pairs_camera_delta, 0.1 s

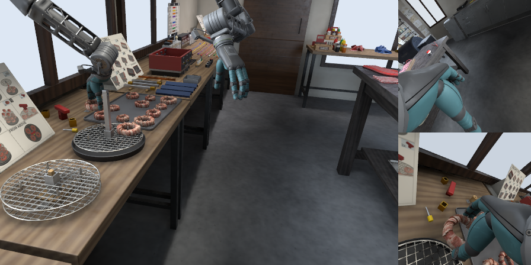R -391 -112 1131, -5 90 43, -56 -38 74, 73, tips 15 3 124, 24 90 125, 6 93 125, -10 43 55. L 88 -134 945, -5 91 42, -49 -38 78, 96, tips 15 12 123, 21 -106 124, 4 -106 125, -13 -107 122. Base. Camera 1368, 5 -91 -42

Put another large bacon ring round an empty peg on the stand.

R: position x=-19 y=+13 z=-53 rotation rx=-0.2 ry=-0.1 rz=+0.1 grip=-15 thumb thumb_x=+0 thumb_y=+14 thumb_z=+0 index index_x=+0 index_y=-6 index_z=+0 middle middle_x=+0 middle_y=-9 middle_z=-1 ring ring_x=+0 ring_y=+0 ring_z=+0 | L: position x=+0 y=+0 z=+0 rotation rx=+0.1 ry=+0.0 rz=+0.0 | base forward=+0 left=+0 turn_left=+0.0
